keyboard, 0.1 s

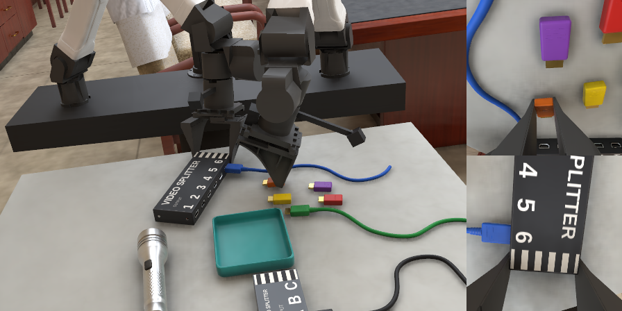R -95 494 936, -8 98 -20, -95 -1 32, 70. L 28 499 841, -39 92 8, -17 1 -98, 19. Camera 513, -5 47 88, 99 11 0

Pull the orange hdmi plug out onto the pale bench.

R> x10 L> a7 r11 w1 i1 e2 j6 x10
